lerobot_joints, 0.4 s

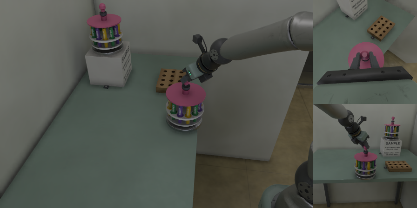R joints 50 2 5 121 0 17 -1, 406 -369 208, 46 -45 -76, -70 -71 0, 26. Torso joints 464. Base. Camera 378 486 767, 13 -77 -62, -99 -15 -2
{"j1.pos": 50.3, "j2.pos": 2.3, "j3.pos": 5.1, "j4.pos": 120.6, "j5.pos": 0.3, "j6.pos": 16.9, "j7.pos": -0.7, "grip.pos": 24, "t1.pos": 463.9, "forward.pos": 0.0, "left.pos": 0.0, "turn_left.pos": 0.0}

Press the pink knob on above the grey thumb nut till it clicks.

{"j1.pos": 50.2, "j2.pos": 2.8, "j3.pos": 5.0, "j4.pos": 121.1, "j5.pos": 0.2, "j6.pos": 16.0, "j7.pos": -0.6, "grip.pos": 15, "t1.pos": 463.9, "forward.pos": 0.0, "left.pos": 0.0, "turn_left.pos": 0.0}
